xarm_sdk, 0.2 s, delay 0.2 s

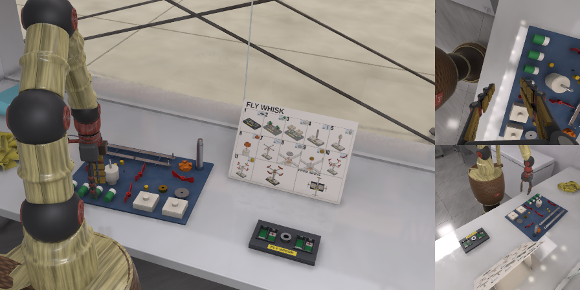R 427 187 122, 0 -1 -100, 92 39 -1, 63. Base. Camera -560 -587 1094, 78 29 -55, 37 -93 4
arm.set_servo_cartesian([427.0, 186.5, 122.0, -179.6, 0.7, 113.0])
arm.set_gripper_position(404)
base.move(0.0, 0.0, 0.0)

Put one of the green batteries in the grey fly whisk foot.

arm.set_servo_cartesian([462.2, 284.0, 96.0, -180.4, -0.1, 102.9])
base.move(-0.1, -0.1, 0.0)
